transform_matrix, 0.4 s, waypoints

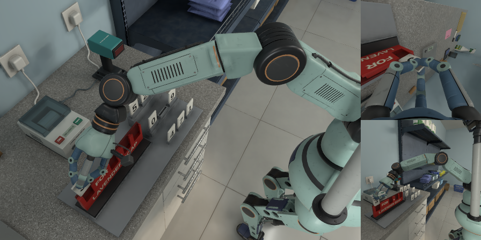R 396 645 161, -12 73 -68, 38 66 64, 0, tips 0 -7 146, 5 2 145, -10 6 147. Base. Camera 37 693 831, 38 -43 -82, -73 -68 2
matrix: -0.916 0.385 -0.117 0.396 0.185 0.661 0.727 0.645 0.357 0.644 -0.676 0.161; gripper: 0.000; thumb: 0.000 -0.007 0.146; index: 0.005 0.002 0.145; middle: -0.010 0.006 0.147
base: 0.000 0.000 0.000

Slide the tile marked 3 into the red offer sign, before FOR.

matrix: -0.910 0.394 -0.125 0.396 0.162 0.618 0.769 0.641 0.380 0.680 -0.627 0.152; gripper: 0.019; thumb: 0.000 0.012 0.133; index: -0.019 -0.011 0.126; middle: 0.017 -0.010 0.126
